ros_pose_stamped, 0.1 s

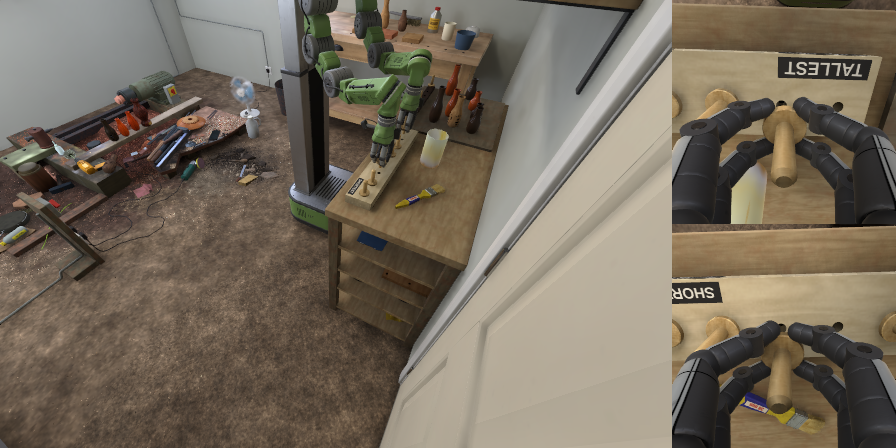R 471 -417 893, 1 1 -100, -1 100 1, 5, tips 20 -10 145, 18 11 144, -18 15 146, -18 -18 146. L 470 -145 892, -2 1 -100, -1 100 1, 14, tips 20 14 145, 18 -15 145, -18 -13 145, -18 14 145. Base. Camera 734 -1265 1514, -31 59 -75, 88 48 1
right_pose: {position: {x: 0.4714, y: -0.4169, z: 0.8931}, orientation: {x: -0.004, y: 1.000, z: 0.006, w: 0.005}}
right_gripper: {position: 0.0053}
right_thumb: {thumb_x: 0.0204, thumb_y: -0.0101, thumb_z: 0.1445}
right_index: {index_x: 0.0184, index_y: 0.0112, index_z: 0.1444}
right_middle: {middle_x: -0.0184, middle_y: 0.0151, middle_z: 0.1457}
right_ring: {ring_x: -0.0184, ring_y: -0.0181, ring_z: 0.1461}
left_pose: {position: {x: 0.4701, y: -0.1453, z: 0.8924}, orientation: {x: 0.006, y: -1.000, z: -0.003, w: 0.009}}
left_gripper: {position: 0.0138}
left_thumb: {thumb_x: 0.0200, thumb_y: 0.0144, thumb_z: 0.1449}
left_index: {index_x: 0.0184, index_y: -0.0154, index_z: 0.1451}
left_middle: {middle_x: -0.0184, middle_y: -0.0130, middle_z: 0.1447}
left_ring: {ring_x: -0.0184, ring_y: 0.0136, ring_z: 0.1449}
base: {forward: 0.0000, left: 0.0000, turn_left: 0.000}

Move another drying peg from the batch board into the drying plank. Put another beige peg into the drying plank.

right_pose: {position: {x: 0.4726, y: -0.4211, z: 0.8799}, orientation: {x: -0.002, y: 1.000, z: 0.002, w: 0.008}}
right_gripper: {position: 0.0000}
right_thumb: {thumb_x: 0.0184, thumb_y: 0.0006, thumb_z: 0.1397}
right_index: {index_x: 0.0184, index_y: -0.0057, index_z: 0.1364}
right_middle: {middle_x: -0.0184, middle_y: -0.0060, middle_z: 0.1366}
right_ring: {ring_x: -0.0184, ring_y: 0.0057, ring_z: 0.1361}
left_pose: {position: {x: 0.4713, y: -0.1506, z: 0.8794}, orientation: {x: 0.006, y: -1.000, z: 0.002, w: 0.006}}
left_gripper: {position: 0.0000}
left_thumb: {thumb_x: 0.0181, thumb_y: -0.0065, thumb_z: 0.1341}
left_index: {index_x: 0.0204, index_y: 0.0166, index_z: 0.1280}
left_middle: {middle_x: -0.0164, middle_y: 0.0141, middle_z: 0.1306}
left_ring: {ring_x: -0.0164, ring_y: -0.0144, ring_z: 0.1299}
base: {forward: -0.0001, left: 0.0002, turn_left: 0.000}
